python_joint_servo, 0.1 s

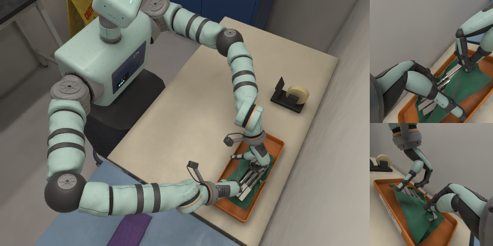R joints 100 72 -97 95 136 -15 3, 632 -148 78, 1 54 -84, 90 36 24, 0, tips 9 41 104, 17 37 103, 1 43 108. L joints 108 23 -78 59 95 -74 77, 662 -72 81, -12 -12 -99, -98 17 9, 47, tips 33 27 94, 16 -32 94, 4 -34 93. Torso joints 150. Base. Camera 654 -457 883, -28 44 -85, 85 52 -1
right.servo_j([1.751, 1.254, -1.687, 1.653, 2.366, -0.263, 0.048])
right.gripper.move(0.000)
right.move_thumb(0.009, 0.041, 0.104)
right.move_index(0.017, 0.037, 0.103)
right.move_middle(0.001, 0.043, 0.108)
left.servo_j([1.878, 0.406, -1.365, 1.031, 1.664, -1.286, 1.346])
left.gripper.move(0.047)
left.move_thumb(0.033, 0.027, 0.094)
left.move_index(0.016, -0.032, 0.094)
left.move_middle(0.004, -0.034, 0.093)
torso.move(0.150)
base.move(0.000, 0.000, 0.000)

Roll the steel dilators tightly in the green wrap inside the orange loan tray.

right.servo_j([1.750, 1.254, -1.686, 1.653, 2.366, -0.263, 0.048])
right.move_thumb(0.014, 0.056, 0.098)
right.move_index(0.016, 0.028, 0.099)
right.move_middle(0.004, 0.032, 0.102)
left.servo_j([1.874, 0.360, -1.359, 0.959, 1.671, -1.280, 1.304])
left.gripper.move(0.043)
left.move_thumb(0.030, 0.027, 0.095)
